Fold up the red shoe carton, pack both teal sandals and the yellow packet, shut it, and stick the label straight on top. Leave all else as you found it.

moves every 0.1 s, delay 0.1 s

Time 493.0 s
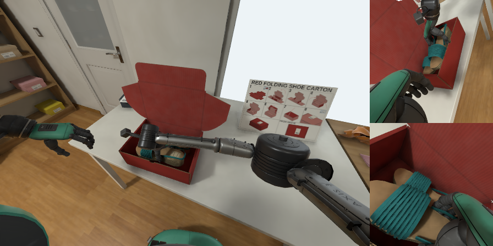C543 R477627327496599486527514595057t515515624i521588625m504586625r488583621l473582609e554568287 L400602317508600504409509460066t514494624i521413625m504413625r487412621l472411609e385577230 E507539

R501531500e496517492
R500524500e496519490
R500517500
R501509500
R502504500500501500500
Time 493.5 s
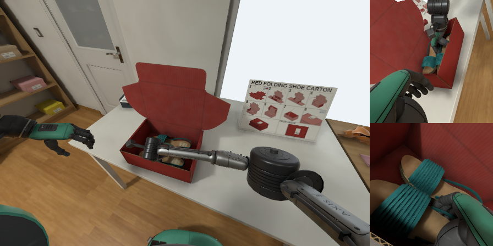C543 R477641327496599487527514595057t516515624i521588625m504585625r487582621l473582609e552575283 L400602317508600504409509460066t514494624i521413625m504413625r487412621l472411609e385577230 E507539

hold
R501500501
hold
Rt500518497i500489500m500494499r500498500
Rt499500500i500499500m500499500r501500500
R501498501t500499500i500501500m500501500r500501500l500501500
Rt500499500i500502500m500502500r500502500l500502500
R500495500t500499500i500502500m500503500r500503500l500503500
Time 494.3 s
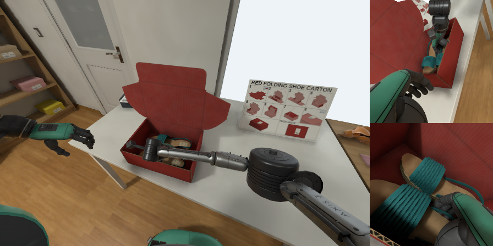C543 R477641327496599487528514595061t516512624i521589625m504586626r488583621l473582609e552576283 L400602317508600504409509460066t514494624i521413625m504413625r487412621l472411609e385577230 E507539

R500491500t500499500i500503500m500503500r500503500l500503500
R500483500t500489500i500508500m500508500r500508500l500510498
R501474500t500488500
R501467499t500491500i500503500m500504500
R502462498t499493499i500498500m500499500r500502500
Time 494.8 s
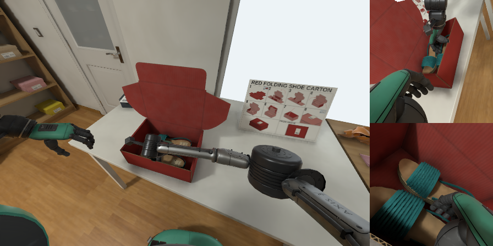C543 R477633327496599487528514595079t516503625i521598625m504595626r488592621l472593607e554573284 L400602317508600504409509460066t514494624i521413625m504413625r487412621l472411609e385577230 E507539

R506459496i500496500m500497500l500499500e510485508
R513456494i500496500e517483508
R519455493i500497500l500501500e521484507
R523454493t500498500l500501500e522485505
R519464495t500502500
